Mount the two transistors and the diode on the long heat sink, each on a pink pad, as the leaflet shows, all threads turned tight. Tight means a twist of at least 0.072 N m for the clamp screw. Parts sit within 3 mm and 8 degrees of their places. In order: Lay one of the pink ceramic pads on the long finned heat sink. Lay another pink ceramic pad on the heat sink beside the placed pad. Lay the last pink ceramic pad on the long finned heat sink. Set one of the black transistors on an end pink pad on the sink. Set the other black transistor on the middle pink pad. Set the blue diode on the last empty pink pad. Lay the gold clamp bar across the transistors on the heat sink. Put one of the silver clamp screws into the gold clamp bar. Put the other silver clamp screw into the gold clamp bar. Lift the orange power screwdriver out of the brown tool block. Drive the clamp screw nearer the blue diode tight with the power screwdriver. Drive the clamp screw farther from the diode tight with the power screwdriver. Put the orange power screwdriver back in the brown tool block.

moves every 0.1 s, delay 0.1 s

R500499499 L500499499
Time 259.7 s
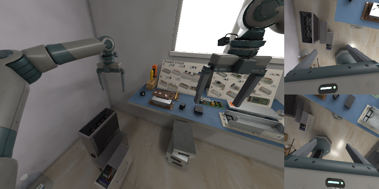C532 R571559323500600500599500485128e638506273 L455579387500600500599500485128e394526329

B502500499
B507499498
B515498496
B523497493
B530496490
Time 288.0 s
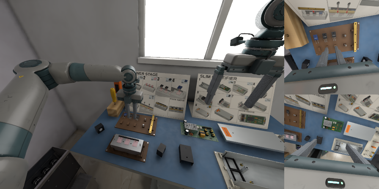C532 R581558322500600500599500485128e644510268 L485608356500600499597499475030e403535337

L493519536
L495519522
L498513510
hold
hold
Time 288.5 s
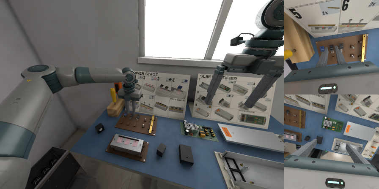C532 R581558322500600500599500485128e644510267 L483615369500600499597500475030e404540338

hold
L500504499501499500500
L500509499
L500513499
L499512499
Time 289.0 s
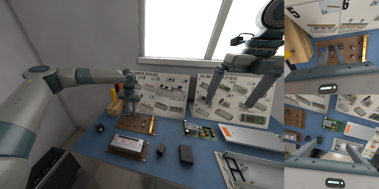C532 R581558322500600500599500485128e644510268 L483617369500600500597500476030e404541339

L499508499
hold
hold
L500499499
L500499499500500500484
hold
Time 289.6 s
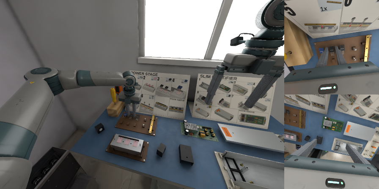C532 R581558322500600500599500485128e644510268 L483620369500600500597500476030e404543339

hold
hold
L499494499
L499484498500500500492
L498472492e498484496
L496464481e492478492
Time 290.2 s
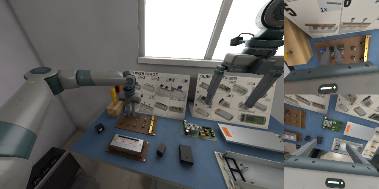C532 R581558322500600500599500485128e644510267 L483617369500600500597500476019e404541338

L493465467
L491474453500500500500
L489484444
L487491440
L487494438e481491488
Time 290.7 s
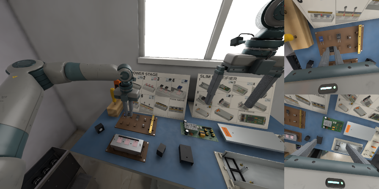C532 R581558322500600500599500485128e644510268 L481607356500600501597500476019e398534334

L487495438
L487497439
L488500441
L489506449
L492512462499501500500
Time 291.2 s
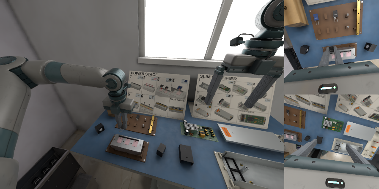C532 R581559322500600500599500485128e644510268 L475605329500600502597500476019e390531329

L495513476
L498509488
hold
L500501498
hold
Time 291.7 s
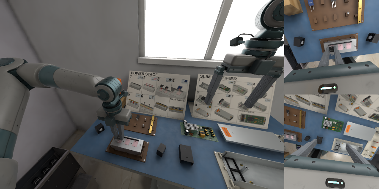C532 R581559322500600500599500485128e644510268 L474609321500600501597500475019e390532329

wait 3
L499500499500499500500
L499502499
L499504499499499500500
L500505499
L500506499
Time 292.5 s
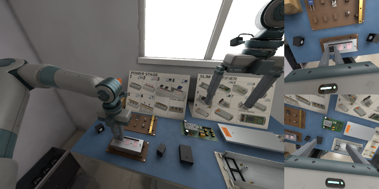C532 R581559322500600500599500485128e644510268 L474610321500600500597500476019e390533330

L500507499
L499507499
hold
L499502499
hold
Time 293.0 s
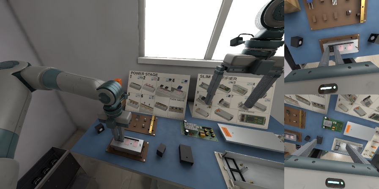C532 R581559322500600500599500485128e644510268 L474613321500600500597500476019e390535330

hold
L500500499500500500510
L500500499500500500504
hold
hold
L499497499
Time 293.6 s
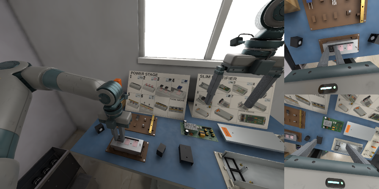C532 R581559322500600500599500485128e644510268 L474613321500600500597500476023e390535330

L500490499
L502483501e501487497
L503476504
L507477514
L514485531
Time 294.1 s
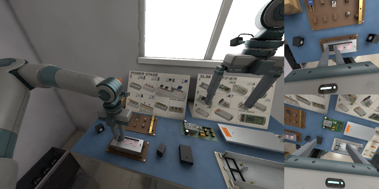C532 R581559322500600500599500485128e644510268 L474608322500600500597500476023e390530329

L522495548
L526503558
L527506562
L527508563e532509517
L527509563502500500507
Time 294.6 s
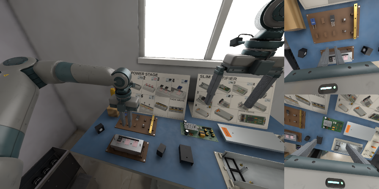C532 R581559322500600500599500485128e644510268 L483607342500600499597500476023e401533335

L527511561
L524515553
L518520540
L510520524
L504514511
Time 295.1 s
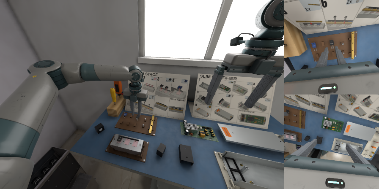C532 R581558322500600500599500485128e644510268 L493611363499600499597500476030e411537340

hold
L500501501
hold
hold
L499505499
